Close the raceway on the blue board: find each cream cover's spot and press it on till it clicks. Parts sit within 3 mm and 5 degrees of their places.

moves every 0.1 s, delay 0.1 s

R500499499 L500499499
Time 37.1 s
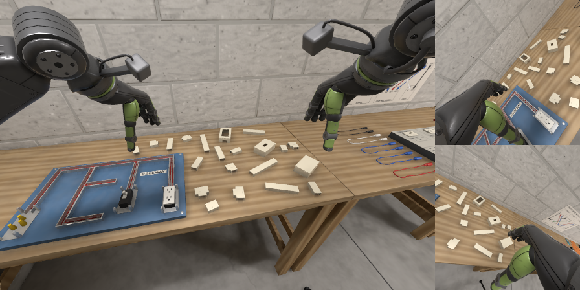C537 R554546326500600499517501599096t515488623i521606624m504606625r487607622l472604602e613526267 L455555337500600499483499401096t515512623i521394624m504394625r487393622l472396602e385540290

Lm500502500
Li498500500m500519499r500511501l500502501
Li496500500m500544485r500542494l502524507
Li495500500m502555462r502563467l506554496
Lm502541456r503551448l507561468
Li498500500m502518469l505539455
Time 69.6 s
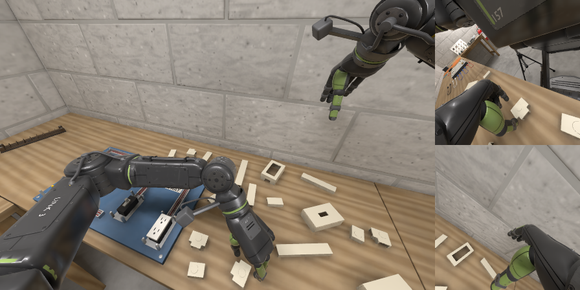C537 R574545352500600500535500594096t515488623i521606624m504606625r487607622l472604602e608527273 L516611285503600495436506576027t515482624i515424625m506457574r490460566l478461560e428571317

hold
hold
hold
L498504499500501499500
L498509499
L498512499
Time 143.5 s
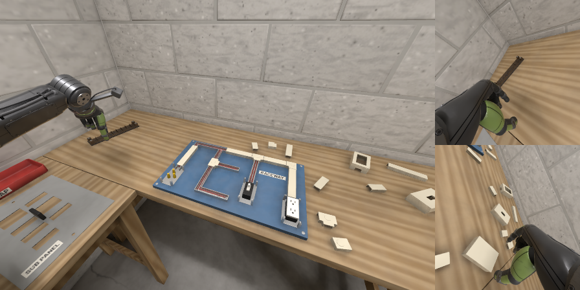C537 R689595285529596505482501598047t515504624i515589625m506544574r490540566l479539560e631550206 L395585382500600500551500414022t515479624i515427625m506457574r490460566l479461559e382545288

R494505499
R495517500
R497528500
R498528500
R499521499
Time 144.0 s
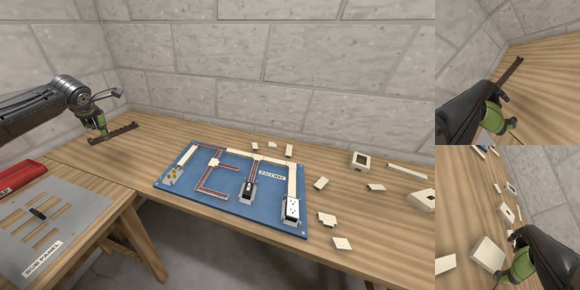C537 R688606286529596505482501598047t515504624i515589625m506544574r490540566l479539560e631550205 L395585382500600500551500414022t515479624i515427625m506457574r490460566l479461559e382545288

R500510499
hold
R499498500
hold
R499500500
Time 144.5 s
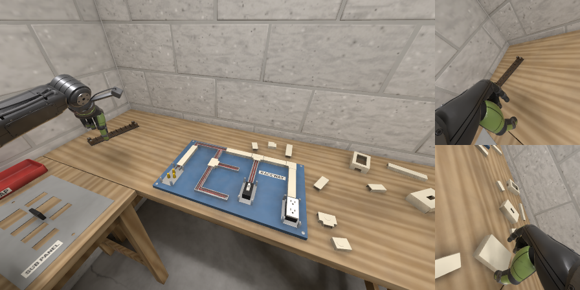C537 R688609286529596505482501598047t515504624i515589625m506544574r490540566l479539560e631551206 L395585382500600500551500414022t515479624i515427625m506457574r490460566l479461559e382545288

R500505499
R500510499
R500513500
R499513500t500506500i500495500
R499510499
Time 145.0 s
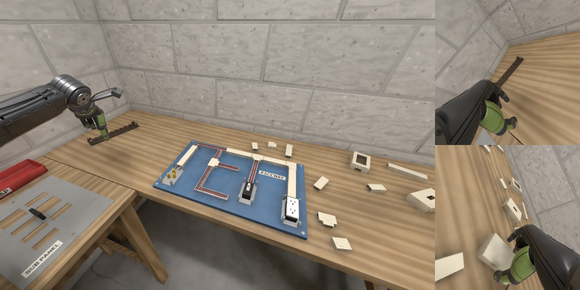C537 R688613286529595505482501598047t515504624i515589625m506544574r490540566l479539560e631551207 L395585382500600500551500414022t515479624i515427625m506457574r490460566l479461559e382545288

R499505499
R499501499t500505500i500495500
hold
R499499500t500504500i500495500
Rr500500499
Rt500512499i501488499m500500497r500500497l500500498
Rt501520497i502480497l500500497
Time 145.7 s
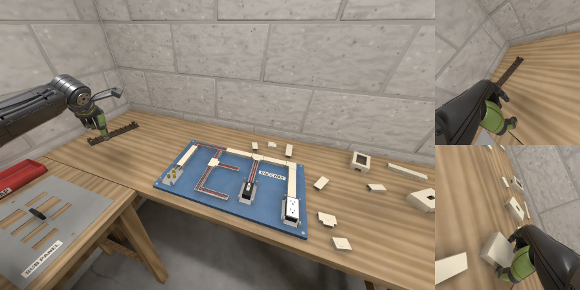C537 R688616286529595505482501598035t515512624i515581626m506544574r490540565l479539559e631552207 L395585382500600500551500414022t515479624i515427625m506457574r490460566l479461559e382545288

Rt501523497i502477496m500500497r500500497l501500497
Rt502524496i502476495m500500497r500500497l501501497
R499497499t502524496m500500497r500500497
R499487499m500500497r500500497l500500498
R497475500m500500497r500500497l500500498
R487463503501499499500
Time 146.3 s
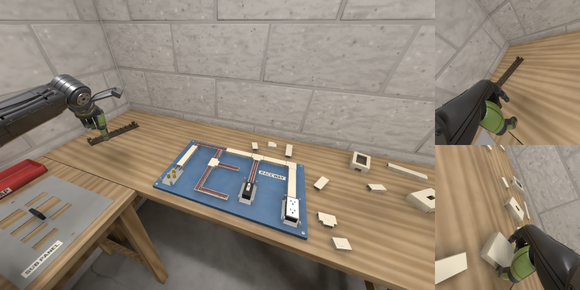C537 R688614286529596505481501598034t515513624i515580625m506544569r490540561l479540555e631551207 L395585382500600500551500414022t515479624i515427625m506457574r490460566l479461559e382545288

R474458506500497500500m500500497r500501497l500501498
R458465511500494500500
R446479515500493500500t501525496m500500497l500501498
R440491518500493500500
R439497518500492500500m500501498r499501499l500501499
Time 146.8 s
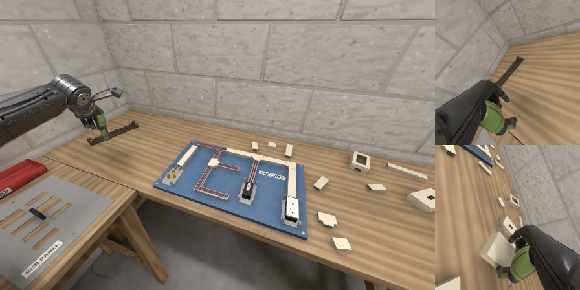C537 R671598291529595507474500597034t515513624i514580625m506544565r490541557l479541552e629546200 L395585382500600500551500414022t515479624i515427625m506457574r490460566l479461559e382545288

R438499518500492500500
R438499518500492501500
R438499518501492501500r500502499
R438499518501492500500
R438499518500492500500
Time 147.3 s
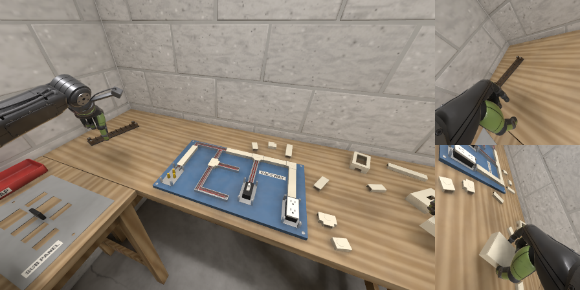C537 R638597301528595512461500592034t515513624i514580625m506545563r490542556l478542551e629544200 L395585382500600500551500414022t515479624i515427625m506457574r490460566l479461559e382545288

R439499518500492501500
R440498518500493501500
R439498518500493500500
R439499518501492500500
R439499518501492500500e500531550
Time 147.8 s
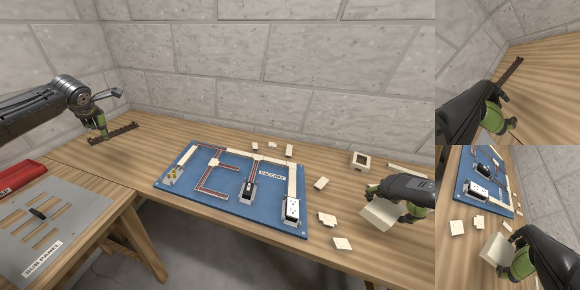C537 R605597312526595515448501586034t515513624i514580625m506545563r490543556l478542551e633555215 L395585382500600500551500414022t515479624i515427625m506457574r490460566l479461559e382545288

R439499518500492500500
R439498518500492500500
R440499518500492501500
R440498518501492501500
R440498518501493500500
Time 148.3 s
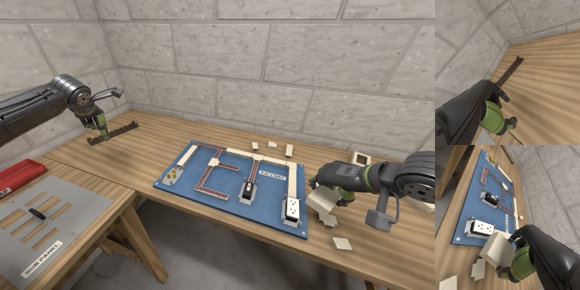C537 R569597324523595519435500576034t515513624i514580625m506545563r490543556l478542551e626573251 L395585382500600500551500414022t515479624i515427625m506457574r490460566l479461559e382545288

R439499517500493500500
R439499517500492500500
R439498518501492500500e461502549
R440498518501492501500e458500544
R440498517500492501500
